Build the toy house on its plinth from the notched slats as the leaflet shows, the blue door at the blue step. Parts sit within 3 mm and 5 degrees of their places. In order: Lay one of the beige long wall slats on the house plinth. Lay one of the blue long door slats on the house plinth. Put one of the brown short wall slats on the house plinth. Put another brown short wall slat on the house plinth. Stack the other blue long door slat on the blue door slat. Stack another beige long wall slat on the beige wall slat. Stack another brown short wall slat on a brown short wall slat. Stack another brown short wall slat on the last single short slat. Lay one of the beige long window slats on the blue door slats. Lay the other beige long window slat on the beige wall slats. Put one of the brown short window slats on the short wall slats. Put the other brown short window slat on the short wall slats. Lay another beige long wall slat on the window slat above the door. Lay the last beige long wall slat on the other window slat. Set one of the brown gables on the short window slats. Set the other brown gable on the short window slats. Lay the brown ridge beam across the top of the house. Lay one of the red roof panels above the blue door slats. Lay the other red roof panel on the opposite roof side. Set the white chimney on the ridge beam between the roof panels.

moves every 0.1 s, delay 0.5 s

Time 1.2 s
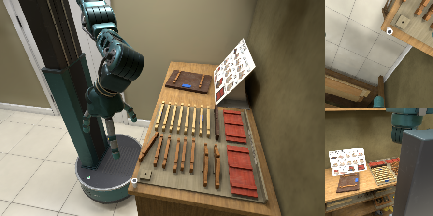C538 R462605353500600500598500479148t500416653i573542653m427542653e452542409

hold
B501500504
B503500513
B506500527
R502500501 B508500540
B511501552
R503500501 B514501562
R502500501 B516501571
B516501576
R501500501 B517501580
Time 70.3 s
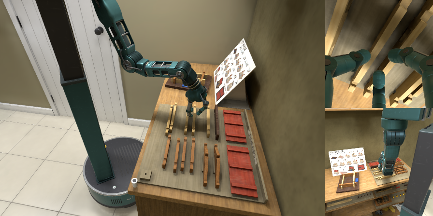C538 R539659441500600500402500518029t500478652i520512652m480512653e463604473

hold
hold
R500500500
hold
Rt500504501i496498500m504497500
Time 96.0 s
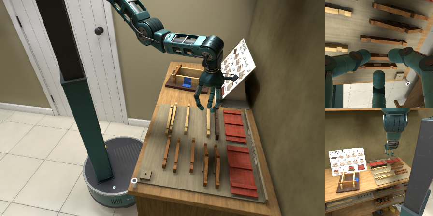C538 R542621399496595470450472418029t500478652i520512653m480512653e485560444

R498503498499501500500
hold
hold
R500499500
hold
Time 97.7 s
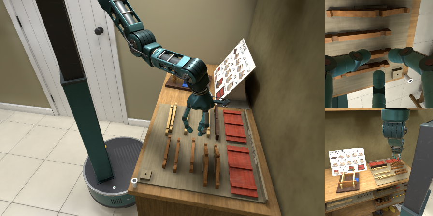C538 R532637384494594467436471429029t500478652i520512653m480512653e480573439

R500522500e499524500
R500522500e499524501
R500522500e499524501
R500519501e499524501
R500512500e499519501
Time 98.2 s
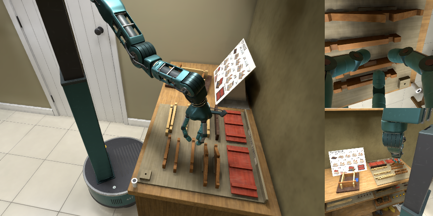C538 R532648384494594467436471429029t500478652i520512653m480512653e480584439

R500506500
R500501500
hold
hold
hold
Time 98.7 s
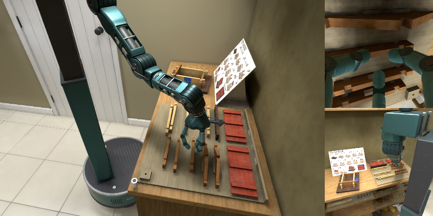C538 R532659384494594467436471429029t500478652i520512653m480512653e480596439

R501508501
R501515502
R501517502
R500515501499500499500
R500511500
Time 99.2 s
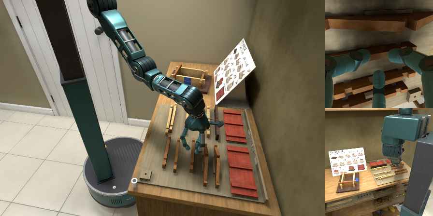C538 R532660384494594467436471429029t500478652i520512653m480512653e480597439

R499507500
R499503500
hold
hold
hold
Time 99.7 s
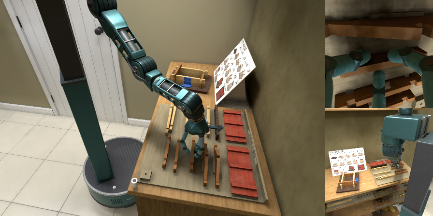C538 R533667385494594466436471429029t500478652i520512653m480512653e480597439

Rt500505500i495497500m505497500
Rm508495496
Rm508495496
Rt500501500m508495496
Ri498499499m508496496
Rt500501500i497498498
Rt500502500
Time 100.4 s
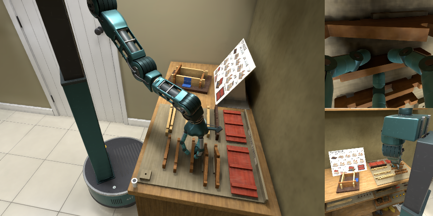C538 R532668384494594466436471429024t500480652i518510653m482510653e480597439

hold
Rt500503499i496498498
Rt500503498i495497497
hold
hold
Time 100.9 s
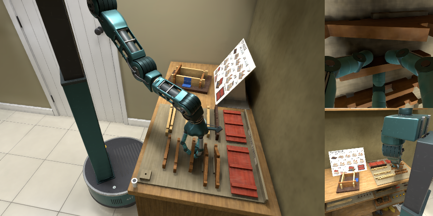C538 R532668384494594466436471429019t500482653i516509653m487508650e480597439

R500496500
R500492500
R500486500
R500482501
R500481501
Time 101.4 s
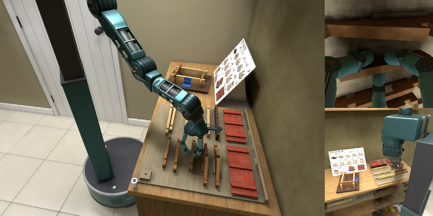C538 R532668384494594466436471429017t500482652i515509652m486508650e480597439

R500484500
R500490500
hold
hold
R500500500
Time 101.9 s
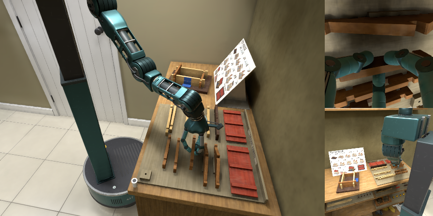C538 R532662385495594466436471429017t500482652i515509652m486508650e479598440

R500498501
R502493508
R505487519
R508485534500501500500
R511485547
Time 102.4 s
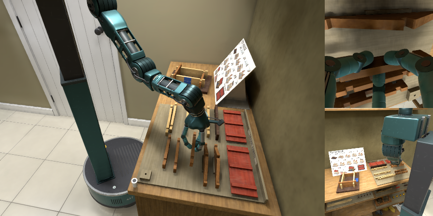C538 R532658385494594466436471429017t500482652i515509652m486508650e479598440

R513488558500501500500
R515490563500502500500
R515493566
R515493566501502499500
R515493566
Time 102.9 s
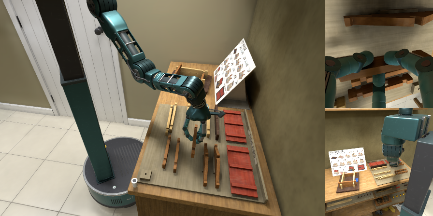C538 R535652397495594466435471430017t500482652i515509651m486508650e479604448

R516492565500502499500
R516492565
R516492565500502499500
R515493566
R515493566
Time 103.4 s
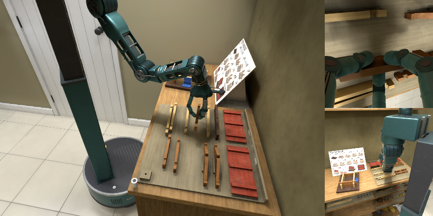C538 R543648431495594466433472432017t500482652i515509651m486508650e479612465

R516492566500501499500
R516492565500502499500
R516492566501502499500
R515493565501502499500
R516495565
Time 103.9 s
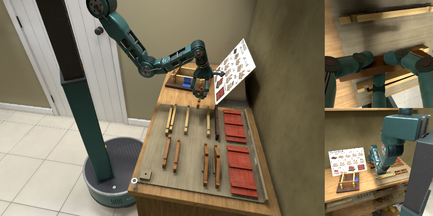C538 R551644465495594466431472433017t500482652i515509651m486508650e482613481

R515498566500501499500
R515503566500501499500
R515507564500502499500
R514512557
R511514548
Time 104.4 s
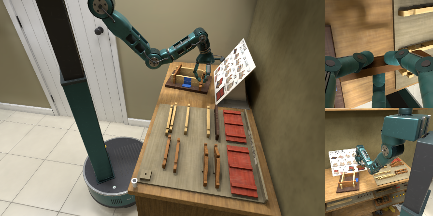C538 R559641498495594466428473436017t500483652i515509651m486508650e489608497

R508515533501500499500
R505514520
R503509508
R501503502
hold
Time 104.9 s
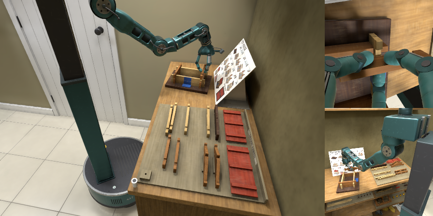C538 R566645529494594465427473438017t500483652i515509651m486508650e496597513

hold
R500504500500501499500
R500507500
R500509500500501500500
R500508500
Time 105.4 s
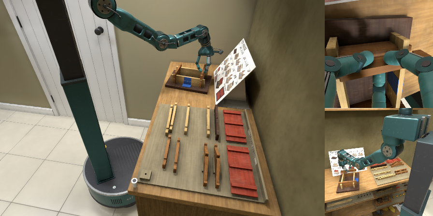C538 R567649535495594466426474438017t500483652i515509651m486508650e497594516

R500506500
R500505500
R500505500
R500505500
hold
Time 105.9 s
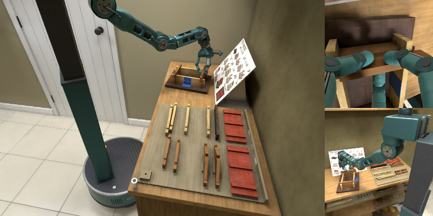C538 R567652535495594466425474439017t500483652i515509651m486508650e496594516

hold
hold
Rt500499500i500500501m504498498
Rt500501500i500500501m501500500
Rt500499500i501500500m499500500
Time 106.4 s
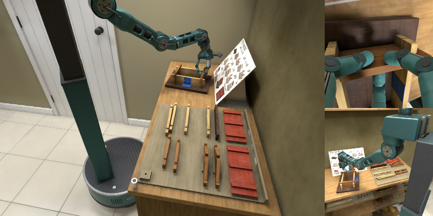C538 R567654535495594466425474439017t500483652i515509651m486508650e496594516

Rt500498500i501501499m499501500
Rt500497500i502501499m498501500
hold
hold
Rt500498500i502501500m498501500
Rt500494500i505503501m495503501
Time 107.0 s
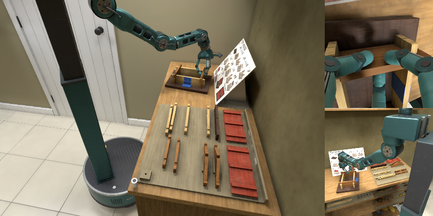C538 R567654535495594466425474439020t500481652i516509652m485509651e496595516

Ri505503501m495503501
Rm496503501
Ri502501500
Rm498501501
Ri501501500
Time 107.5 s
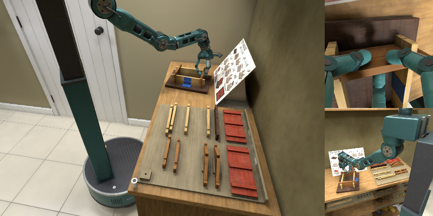C538 R567654535495594466425474439027t500477652i519511652m482511651e496595516

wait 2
R501491499
R501482499
R501477500
R500480500
R500487500
